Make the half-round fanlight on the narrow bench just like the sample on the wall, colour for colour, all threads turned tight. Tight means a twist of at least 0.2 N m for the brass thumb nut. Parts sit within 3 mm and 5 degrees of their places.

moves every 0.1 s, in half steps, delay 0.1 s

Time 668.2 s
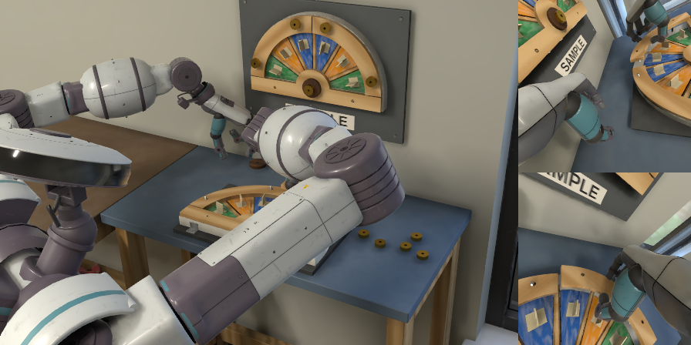C529 R521718598504600501592496538020t524530633i525585635m509555578e530636480 L475712657501600501400501500029t521476653i522409654m509445592e341665624

R500502500498500500500
R500500500
hold
hold
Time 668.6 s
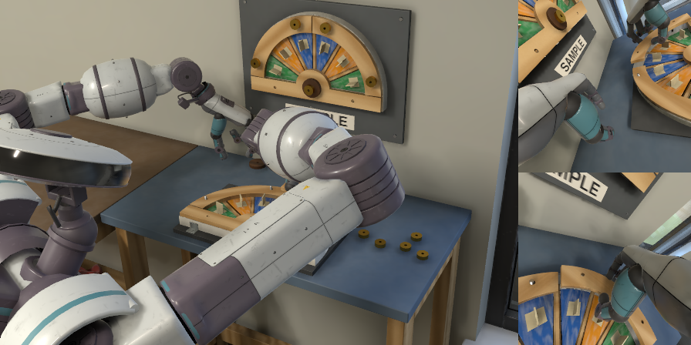C529 R521718598504600500593497538020t524530633i525585635m509555578e530637480 L475712657501600501400501500029t521476653i522409654m509445592e341665624

hold
R500500502498500500500
R502504504496498502500
R502506506494498502500
hold
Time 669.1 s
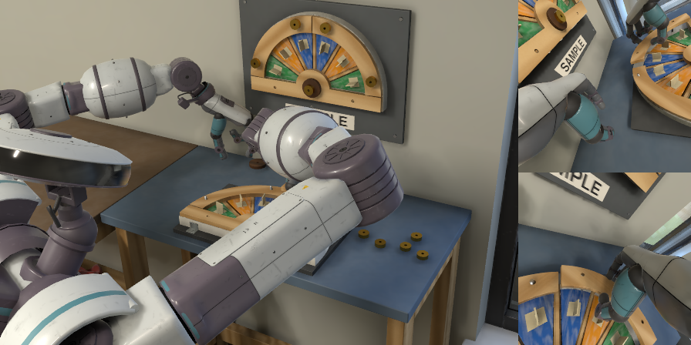C529 R521719599503600498592498538020t524530633i525585635m509555578e530637481 L475712657501600501400501500029t521476653i522409654m509445592e341665624

R500504502
R500506500
R500510500
R500512500
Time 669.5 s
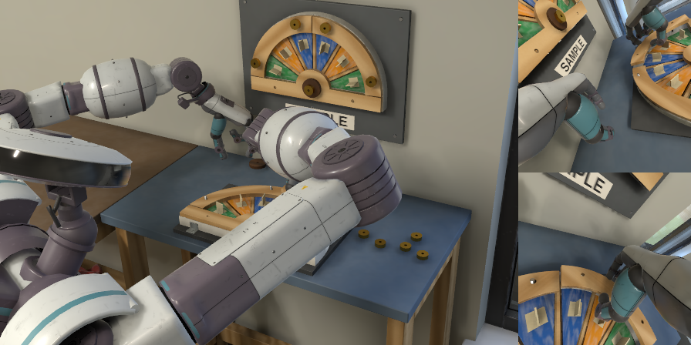C529 R521720599503600497592498539020t524530633i525585635m509555578e530638482 L475712657501600501400501500029t521476653i522409654m509445592e341665624

R500512500
R500510500
R500508500
R500510500
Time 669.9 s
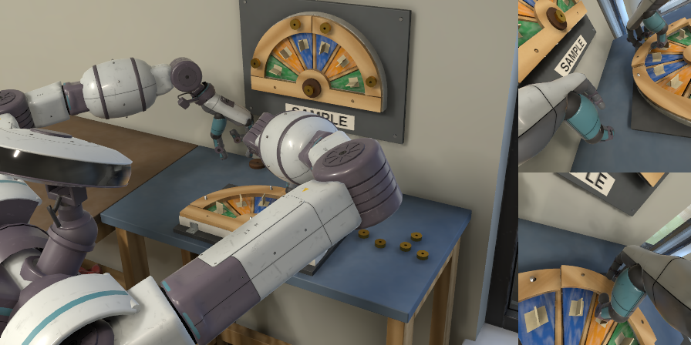C529 R521722599503600497592498539020t524530633i525585635m509555578e530639483 L475712657501600501400501500029t521476653i522409654m509445592e341665624

R500510500
R500510500
R500510500e498498502
R500510500
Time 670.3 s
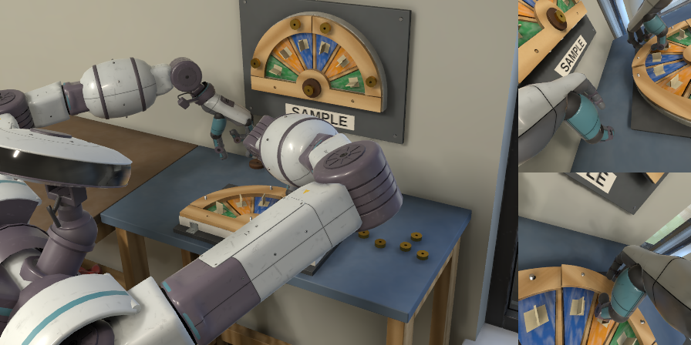C529 R521724599503600497592498539020t524530633i525586635m509555578e530640483 L475712657501600501400501500029t521476653i522409654m509445592e341665624

R500504500
hold
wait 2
Lt500502500i501497501m499501503
Lt500512502i502486503m499500518
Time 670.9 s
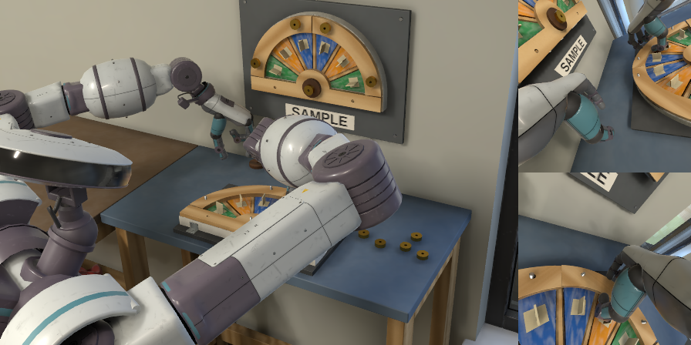C529 R521725599503600497592498539020t524530633i525586635m509555578e530640483 L475712657501600501400501500029t521476653i522409654m509445592e341665624

Lt500523502i505476502m498480546
Lt501527500i509470499m499442555
Lt501524497i508481498m502429538
Lt500515496i506488497
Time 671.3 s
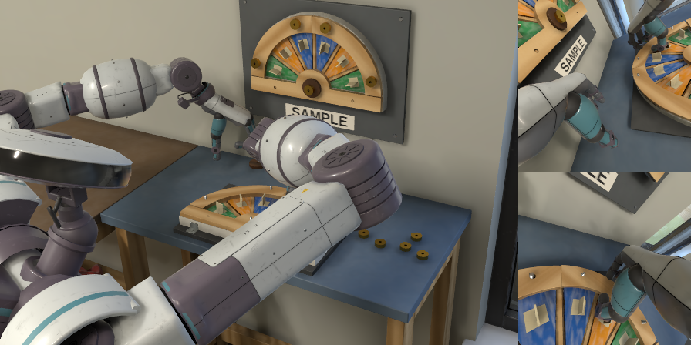C529 R521725599503600497592498539020t524530633i525586635m509555578e530640483 L475712657501600501400501500075t521499655i527382657m507423642e341665624

Lm502476500
hold
Rt500508497i501492497 Lt500501500
Rt500503499i501496499
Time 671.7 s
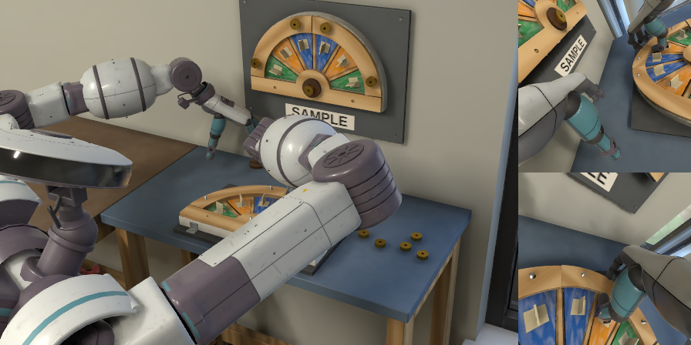C529 R521725599503600497592498539020t524530633i525586635m509555578e530640483 L475712657501600501400501500119t521513652i533374655m509370655e341665624

Rt500499500i500500501
R500502500i500501500
Rt500499500
Rt500499500
Rt500497500i500502500
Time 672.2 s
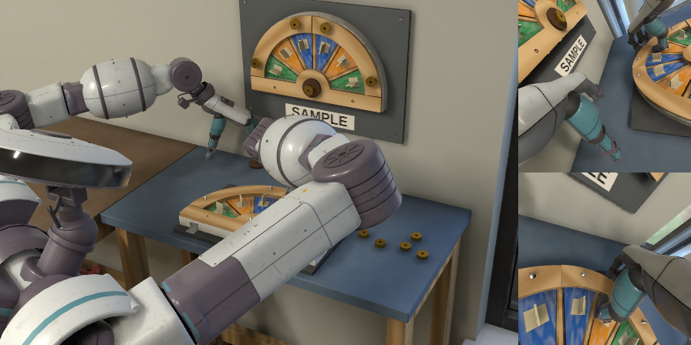C529 R521725599503600497592498539023t524528633i525588635m509555578e530640483 L475712657501600501400501500119t521514652i533374655m509370654e341665624

Rt500495501i499504500
Rt500495500i499504500
Rt500496500
R500500500t500499500i500499500m500499510 Lt500499500i501499500m500501500
R500484500t500505500i501495500m500499514 L505502508502506500500t500496501i501503500m500505500
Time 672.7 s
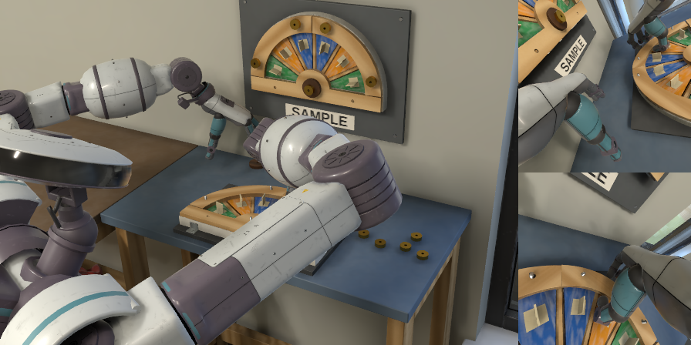C529 R521725599503600497592498539030t524523633i524592635m509555578e530640483 L475712657501600501400501500119t521514652i533374655m509370654e341665624

R502462498500498500500 L513502519508514501500t500493501i500506500m500508500
R513446493500478500500i501495500 L518506527512522499500t500491501i500509500m500510500
R525444484500454500500t500504500i500497500e531476428 L520510530512524499500t500490500i500509499m500510500
R538458475502436500500m500500501e545490407 L522518534514528499500t500490500i500510499m500511500
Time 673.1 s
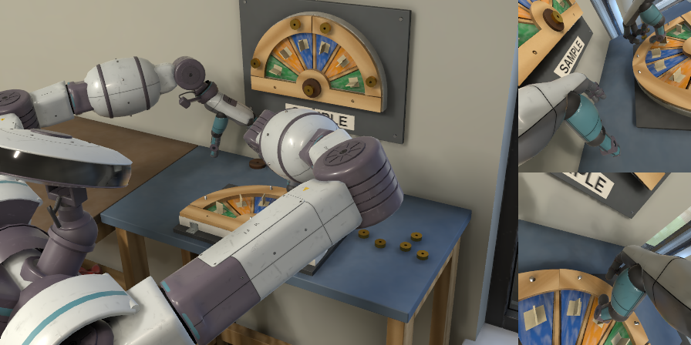C529 R522719599503600497590498544023t524528633i525586635m509554592e531638480 L477712660502600505400501509106t522506653i533381655m509378654e345665624

R544472473502426502500t500503500e552510395 L525520538516530497500t500490500i500509500m500511500
R546484471502424502500t500500499i500498499m500500499e552528397 L525522540516530495500t500490500i500510500m500511500
R546486473504424502500t500499500i500499500m499500500e547540405 L523524540516528495500t500489500i500510500m500510500
R542486473504428504500t500499500m499500500e538540417 L520520534514526495500t500489500i500505500m500510500
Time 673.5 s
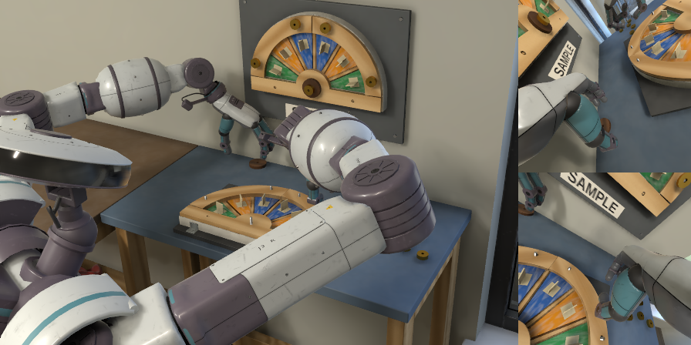C529 R530712593504600498559499581018t524531633i525584635m509554593e540638461 L482716668506599515404501529080t522493653i534394655m509392654e352667626

R540488475502432504500t500501500i500502500m500500501 L516520529512522497500t500496500i500505500m500505500
R540486477502434502500i500501500 L514516525510518497500t500497500m500504500
R540488479502436504500 L511516521508516497500t500497500i500503500e518502501
R540490477502436504500e521588482 L509516519506512496500m500502500
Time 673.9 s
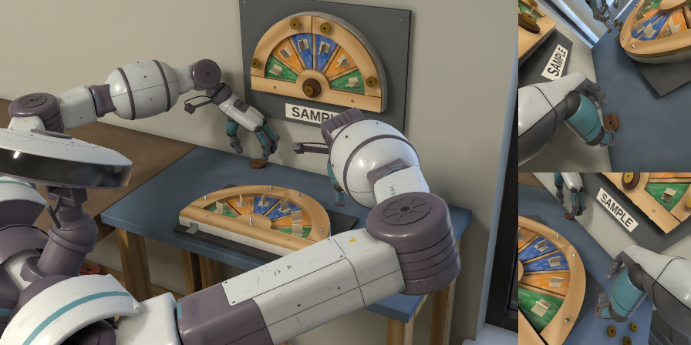C529 R538709588504600500514499599018t524531633i526585635m508554593e546647448 L486720675512597522411501545063t522484653i533402654m509401654e358669627

R538492477502438504500e516592497 L509514515504510496500t499500500
R538500477500440504500e508574507 L505518510504508498500t499500500
R533502482500448502500 L504514506t500499500
R523512488500460502500 L500514502
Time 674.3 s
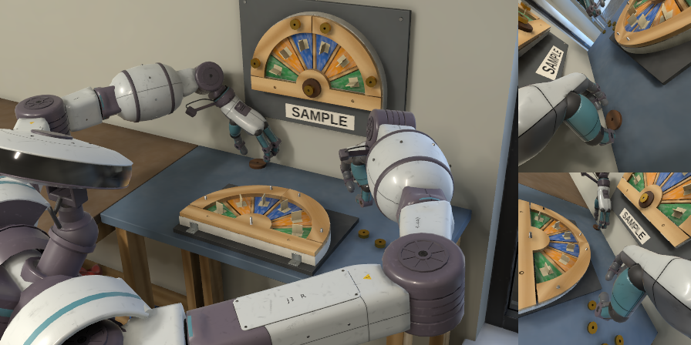C529 R546708584501600502471499596018t524531633i526585635m508554593e549662446 L488723678516596524414501552059t521482653i533403655m509403654e361670627

R513520493498476502500 L500510502
R506522496
R502518498498498500500
hold
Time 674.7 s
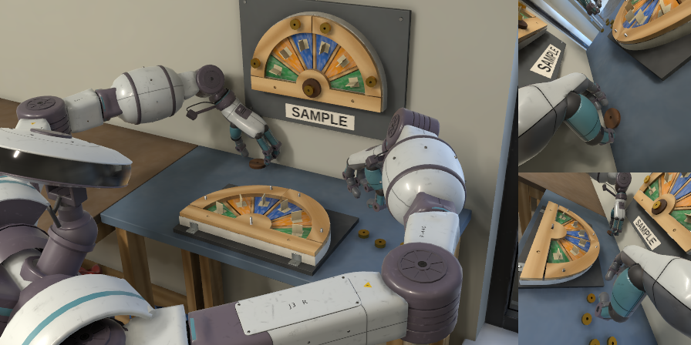C529 R549710582500600501453499588018t524531633i526585635m508554593e549668449 L488725678516596525415501552058t521481653i533403655m509403654e362671627

hold
hold
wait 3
Rt500500501i500501501
Rt500496507i500508510m500501508
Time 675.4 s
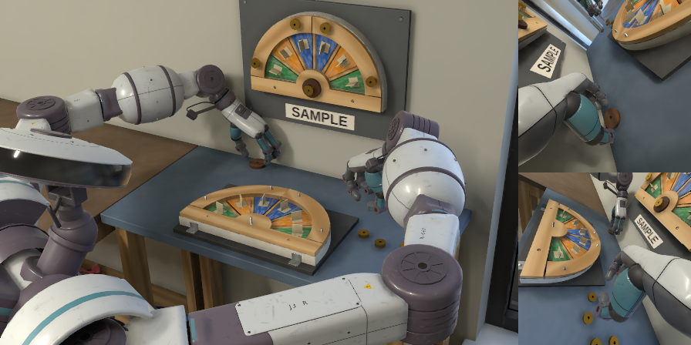C529 R549712582500600501453499588018t524531633i526585635m508554593e549669449 L488725678516596525415501552058t521481653i533403655m509403654e362671627

Rt500481518i501524519m498512536
Rt500470519i505536516m499546556
Rt499464510i505530506m500571546
Rt498474501i507514500m503560521
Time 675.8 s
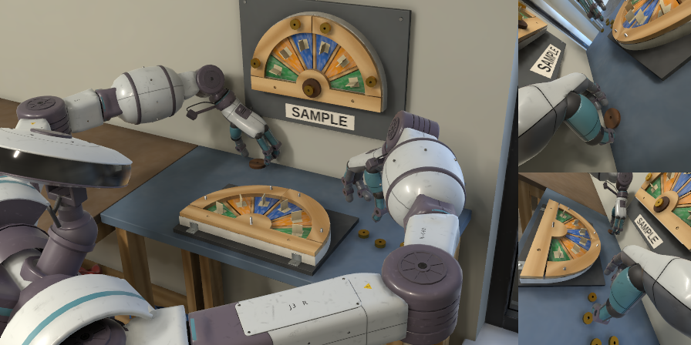C529 R549712582500600501453499588074t524506653i528619655m506583645e549669449 L488725678516596525415501552058t521481653i533403655m509403654e362671627

Rt497487498i504503500m502527502
Rt498495499i503502500m501510500
Ri501503499
Ri500503499
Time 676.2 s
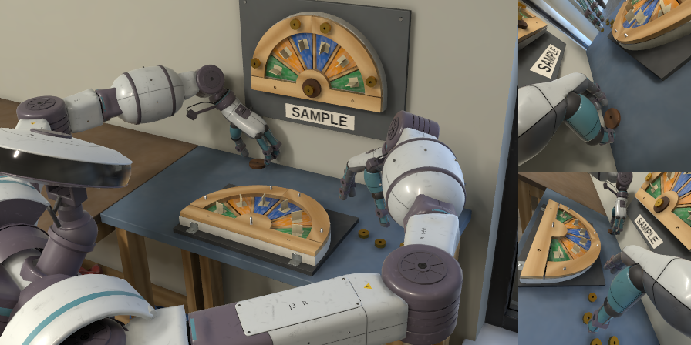C529 R549712582500600501453499588119t522487652i533627655m509627654e549669449 L488725678516596525415501552058t521481653i533403655m509403654e362671627

hold
Ri500501500 L500508498500502498500
L500516498
L498520498
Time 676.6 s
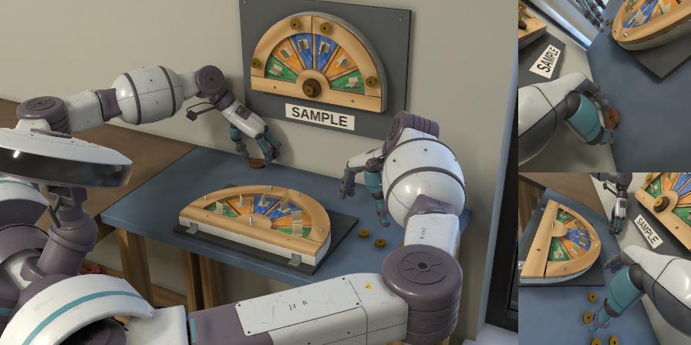C529 R549712582500600501453499588119t521486652i534630654m509630655e549669449 L488726678517595525415501553058t521481653i533403655m509403654e361671627

L500514500
L500506500
hold
Lt500499500i500501500m500501500
Lt500496500i500504500m500504500
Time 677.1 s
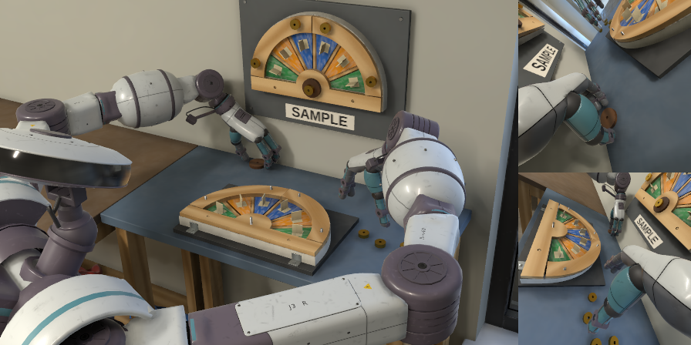C529 R549712582500600501453499588119t521486652i534630654m509630655e549669449 L488728678517595524415502553058t521481653i533403654m509403654e361672627

Lt500495500i500505500m500505500
Lm500505500
Lt500496500i501505500m500505500
Lt500496500i501505500m500505500
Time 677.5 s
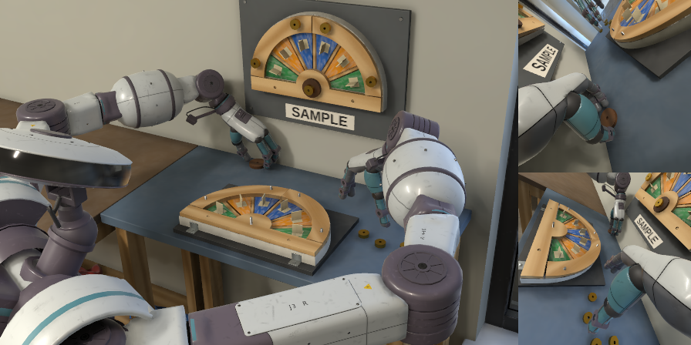C529 R549712582500600501453499588119t521486652i534630654m509630655e549669449 L488728678518595524415502553049t522477653i533406654m509409654e361672627

Lt500496500m500505500
Lt500496500i500505500m500505500
Lt500496500i500505500m500505500
Lt500496500i500505500m500505500
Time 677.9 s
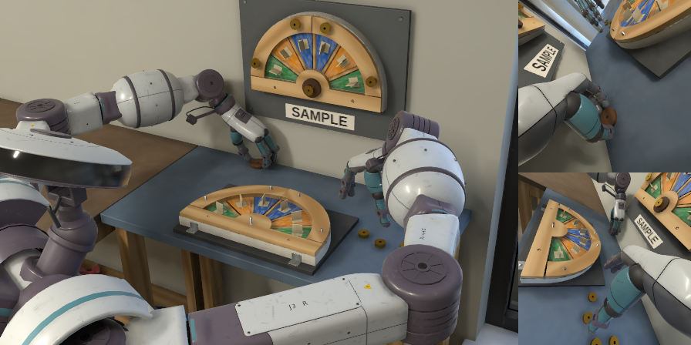C529 R549712582500600501453499588119t521486652i534630654m509630655e549669449 L488728678518595524415502553040t522472653i534409655m509415654e361672627

Lt500498500i500501500m500501500
Lt500493498i499503499m500503498
Lt501487497i499506498m500505497
Lt501486497i499507498m500507497
Lt502491498i500505499m500505498
Lt502493499i500505500m500506499
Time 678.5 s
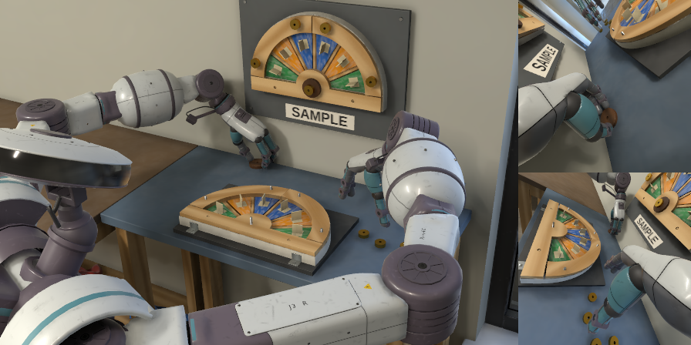C529 R549712582500600501453499588119t521486652i534630654m509630655e549669449 L488728678517595525415502553030t520465652i533413654m509417654e361672627

Lt502493499i500505500
Lt502492499i499506499m500503500
Lt502491499i499508499m500503500
hold
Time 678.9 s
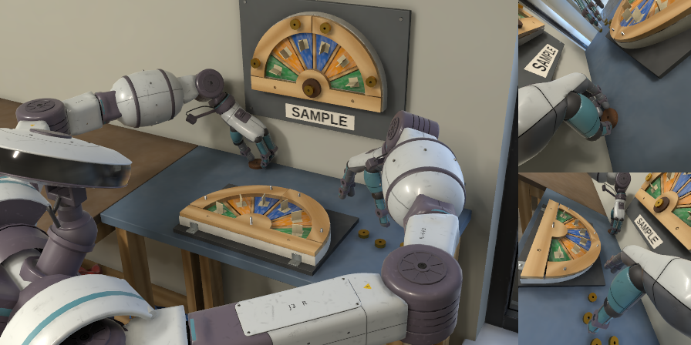C529 R549711582500600501453499588119t521486652i534630654m509630655e549669449 L488728678517595525415502553025t520463652i533414654m509423653e361672627

L498506498t502490498i500509499m500503500
L494508494t502489497m500503499
L491506485
L486506477
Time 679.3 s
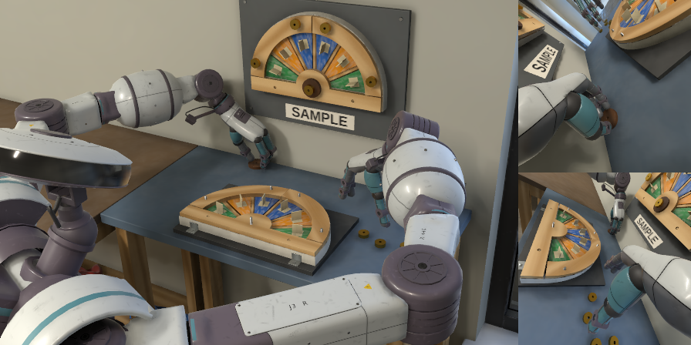C529 R549712582500600501453499588119t521486652i534630654m509630655e549669449 L487727677517595525415502553022t519463652i534415655m509427652e360672627

L484506473
L482506473t504489497i499510498
L486506477
L489506483e486494499
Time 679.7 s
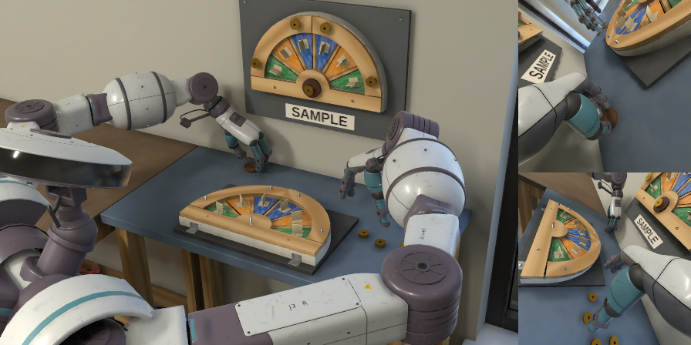C529 R549711582500600501453499588119t521486652i534630654m509630655e549669449 L484727672517595525415502553022t519463652i534415655m509427652e355672626

L495506492
hold
hold
hold
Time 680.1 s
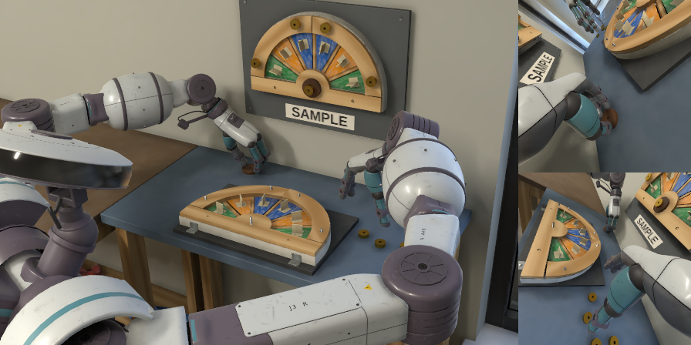C529 R549711582500600501453499588119t521486652i534630654m509630655e549669449 L483727670518595525415502553022t519464652i534415655m509427652e352672626

hold
L498500500t503493499i499505499
L500494500t500499500i500501500
L502484502496494504500t500501500i500499500m500499500
L504476504487488507500
L506476504477478512500t500503500i500497500m500496501
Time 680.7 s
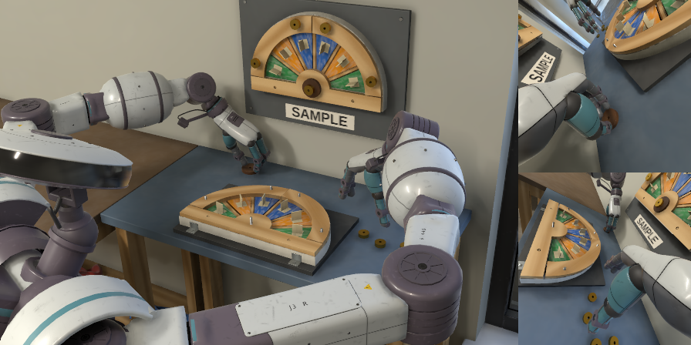C529 R549712582500600501453499588119t521486652i534630654m509630655e549669449 L483726670516596524414502552022t520463652i534415655m509427652e353671626

L506482506469470516500t501506501i500495500m500488502
L505490508469470514500t501509501i500492500m500485502
L503498508475476510500t501509501m500487502
L502510502485486507500t501506500i500498500m500493501e518492501
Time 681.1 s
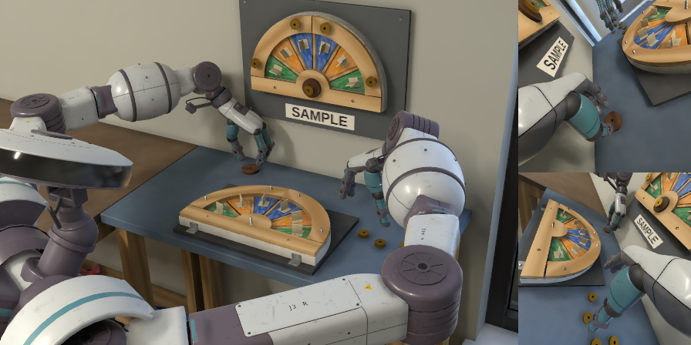C529 R549712582500600501453499588119t521486652i534630654m509630655e549669449 L483722671504600507406502535036t520470653i534409655m509416654e359669627

L500518502494494504500i500501500
L500514500i500502500
hold
hold
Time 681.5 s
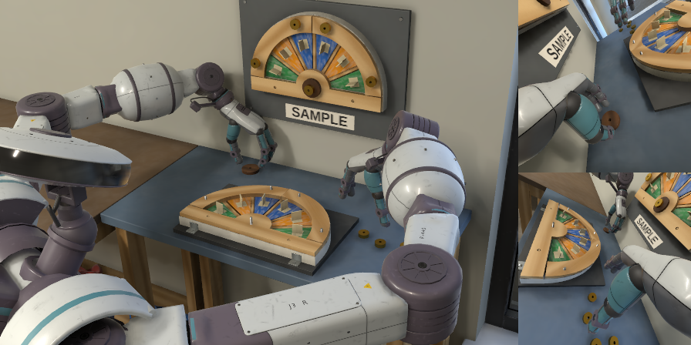C529 R549712582500600501453499588119t521486652i534630654m509630655e549668449 L483725671501600500404501529046t521475653i534408655m509409655e362669627

hold
hold
L498504500500500498500
L496510498
L496512500502500498500
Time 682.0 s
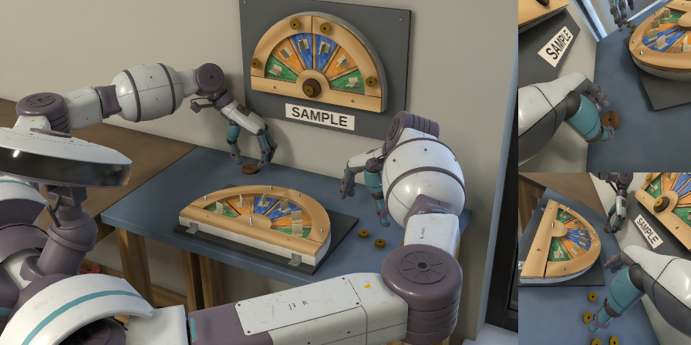C529 R549712582500600501453499588119t521486652i534630654m509630655e549668449 L483725671501600500404501529046t521475653i534408655m509409655e361669627

L498510500
L500506500
hold
hold
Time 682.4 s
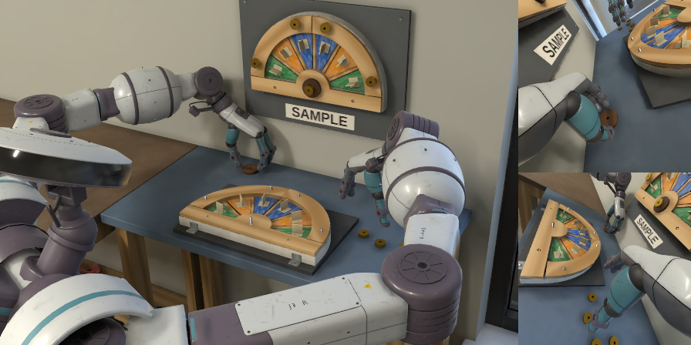C529 R549712582500600501453499588119t521486652i534630654m509630655e549668449 L483727671502600501404502529046t521475653i534408655m509409655e360670627

Lt500496500i500504500m500504500
Lt500495500i500506500m500505500
Lt500495500i500506500m500505500
Lt500496500i500506500m500505500
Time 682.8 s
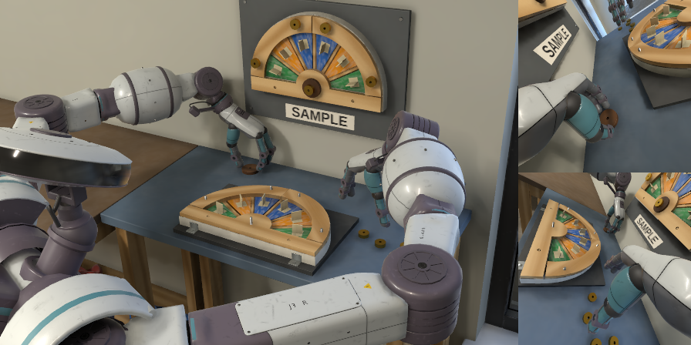C529 R549712582500600501453499588119t521486652i534630654m509630655e549668449 L483727671502600501404502529038t521471653i534413655m509413655e360670627

Lt500496500i500506500m500505500
Lt500496500i500506500m500502500
Lt500496500i500506500m500500499
Lt500496500i500506500
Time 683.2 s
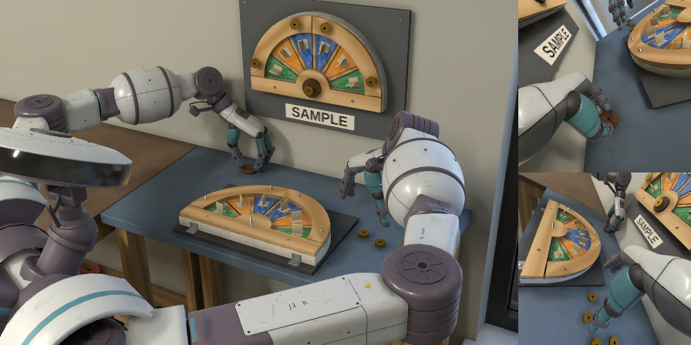C529 R549712582500600501453499588119t521486652i534630654m509630655e549668449 L483727671502600501404502529028t522467653i534421655m509417655e360670627

Lt500495500i500501500
Lt500499500i499502499
Lt500495499i499505499m500502500
Lt501490497i499508498m500505499
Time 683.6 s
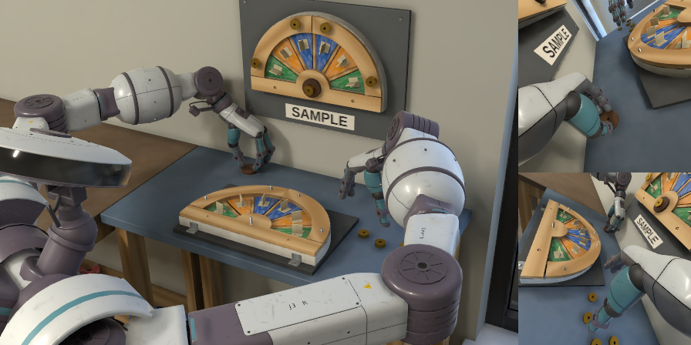C529 R549712582500600501453499588119t521486652i534630654m509630655e549668449 L483727671502600501404502529026t521465654i534422655m509416654e360670627

Lt501486496i499510497m500506498
hold
hold
hold
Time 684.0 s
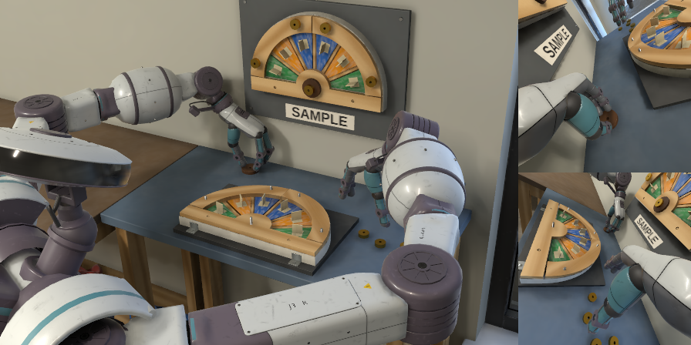C529 R549712582500600501453499588119t521486652i534630654m509630655e549668449 L483727671502600501404502529022t519464653i535421655m509422652e360670627

Rt500508502i500497501m500497500 L500484498
Rt500511502i500493501m500493500 L500466498
Rt500513501i500490501m500490500 L501450492500498500500
Rt500511500i500490500m500490500 L499450482
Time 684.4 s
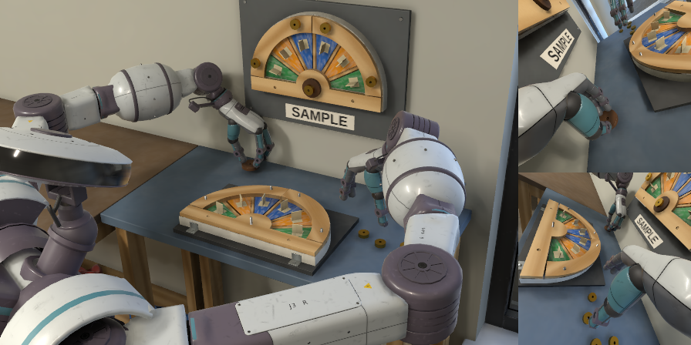C529 R549712582500600501453499588108t522496654i533623655m509625655e549669449 L483722671502600501404502528021t519463653i535421656m509422652e360669627

Rt500509499i500491499m500490499 L500452470500498500500
Rt500509500i500491500m500490500 L501460460498498502500e484478497
Rt500509500i500491500m500489500 L501468452498496502500
Rt500510500i500490500m500489500 L502474442500494500500
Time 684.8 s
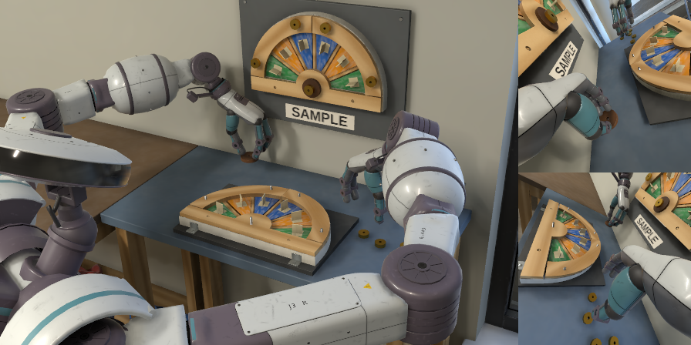C529 R549712582500600501453499588083t522508653i533611655m509612655e549669449 L483713664502600500404502527021t519463653i535421656m509422652e357666626

Rt500510500i500489500m500489500 L499482426500494500500
Rt500509500i500489500m500489500 L501486408498492500500
Rt500509500i500489500m500489500 L502486396498492502500e464490493
Rt500508500i500489500m500490500 L502488388498490502500e471488492
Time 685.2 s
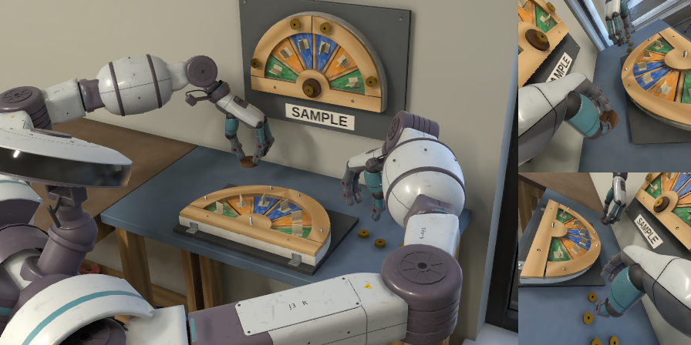C529 R549712582500600501453499588056t522520653i533597655m509597655e549669449 L483710648502600500402501521021t519463653i535421656m509422652e351664625

Rt500509500i500490500m500490500 L502488384498490502500e473486492
Rt500508500i500495500m500495500 L500490384498490500500
Rt500503500i500496500m500496500 L502488386498492500500
Rm500499500 L502486386498492500500
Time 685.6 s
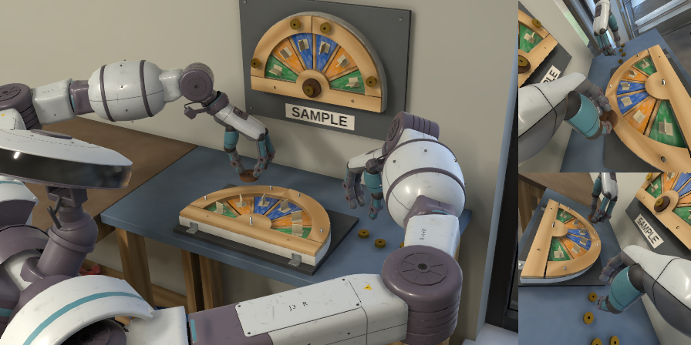C529 R549712582500600501453499588036t522530654i533586655m509586655e549669449 L483707624501600500401501514021t519463653i535421656m509422652e345661624

Rt500504499i500496499m500496499 L502488384498490502500e504482498
Rt500502500i500499500m500499500 L502490386498490502500e510478499
Ri500501500e500494502 L502492392498492502500
L501496400498492502500
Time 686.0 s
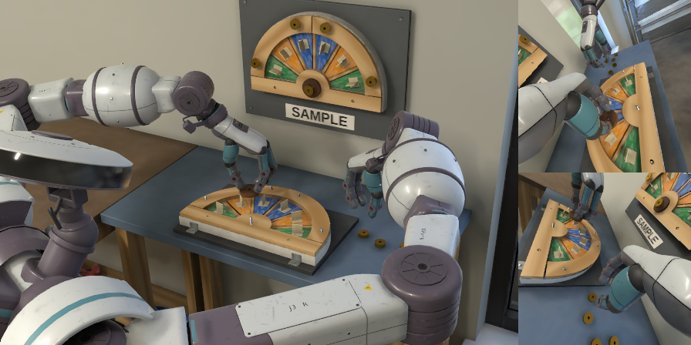C529 R549712582500600501453499588031t522532653i533583655m509584654e549669449 L484705600500600500400500507021t519463653i535421656m509422652e345658624

L502506418498494500500
L501518438498496500500
L500524466498498500500
L501524488
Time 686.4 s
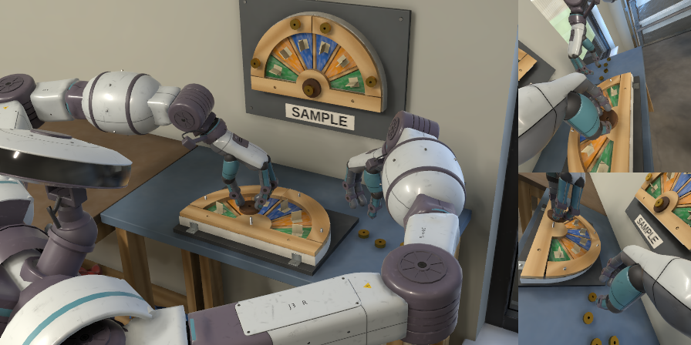C529 R549712582500600501453499588032t522532654i533584655m509584654e549668449 L484707585499600499400499503021t519463653i535421656m509422652e349656624

L500516500
hold
hold
hold
hold
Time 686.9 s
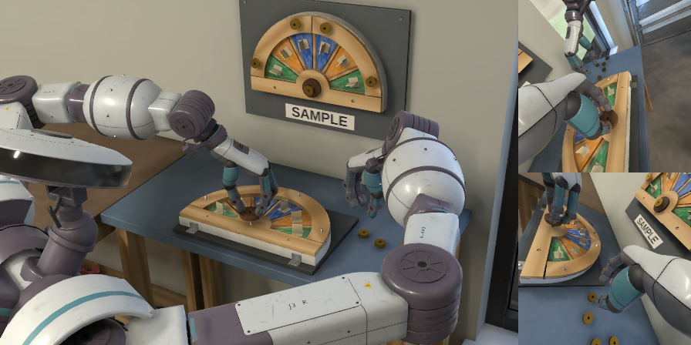C529 R549712582500600501453499588032t522532654i533584655m509584654e549668449 L484709584499600499400499503021t519463653i535421656m509422652e350657624

L500502500500500498500
L498504500501500492500
L498506500503500492500
L498504500
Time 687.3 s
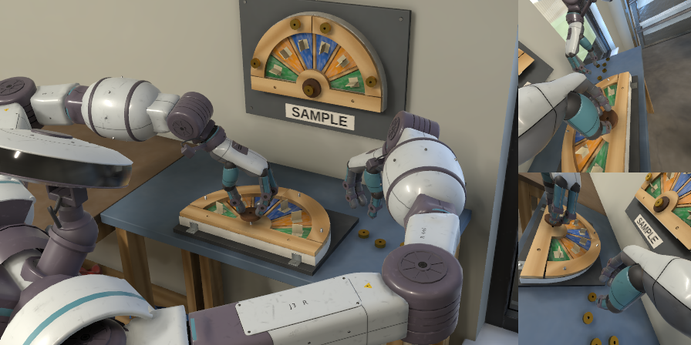C529 R549712582500600501453499588032t522532654i533584655m509584654e549668449 L484710584503600499400503503021t519463653i535421656m509422652e348658624

L500506498500500498500
L500508500
L500510500
L500510500
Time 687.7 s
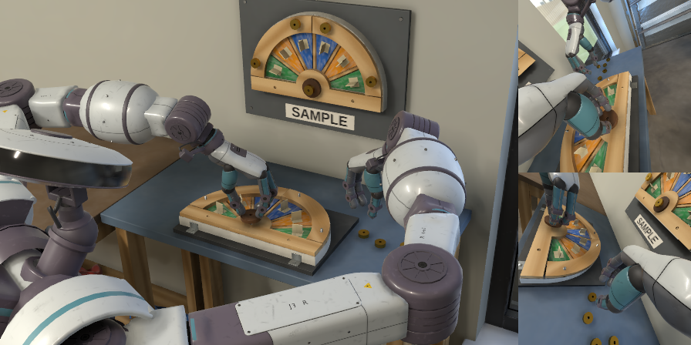C529 R549712582500600501453499588032t522532654i533584655m509584654e549668449 L484711584504600499400504503021t519463653i535421656m509422652e347659624

L500510500
L500510500
L500510500
L500510500
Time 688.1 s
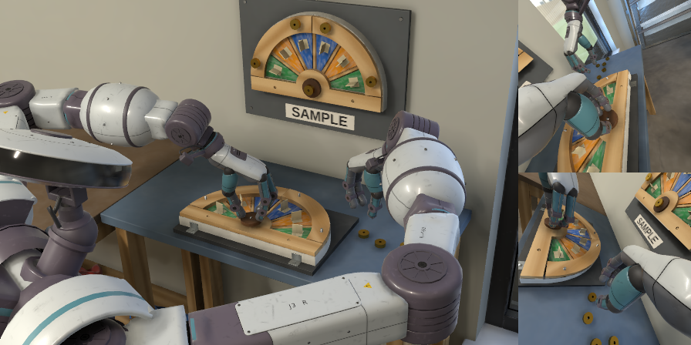C529 R549712582500600501453499588032t522532654i533584655m509584654e549668449 L484713584504600499400504503021t519463653i535421656m509422652e347659624

L500510502
hold
L500504500
hold
